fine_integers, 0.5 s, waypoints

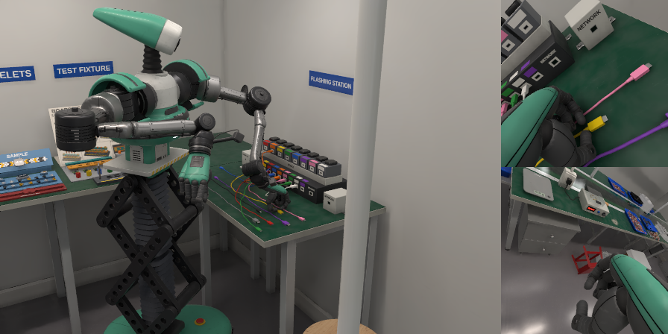R 376 -358 251, 0 0 -100, 26 -97 0, 8, tips 18 30 107, 18 64 108, 6 44 74, -10 40 66, -21 39 60. L 397 222 -4, 1 1 -100, -59 -81 -1, 2, tips 18 -34 106, 18 -60 108, 6 -44 74, -10 -40 66, -21 -39 59. Base. Camera 935 -1410 763, -35 88 -32, 93 37 0
37626,-35848,25093,31113,4151,-12,839,1763,3025,10656,1759,6372,10796,648,4356,7417,-985,4005,6637,-2107,3937,5988,39690,22193,-448,-29780,9723,-133,234,1773,-3448,10642,1832,-5990,10760,614,-4374,7427,-956,-3986,6586,-2112,-3926,5935,0,0,0

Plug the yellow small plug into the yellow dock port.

37665,-35869,25082,31116,4150,-16,826,1750,3020,10656,1739,6340,10789,645,4367,7438,-987,4006,6633,-2084,3938,6005,39538,22062,-715,-29804,9781,-56,0,1770,-3827,10648,1916,-5442,10773,578,-4315,7354,-961,-3978,6581,-2134,-3973,5882,-2,-10,-4
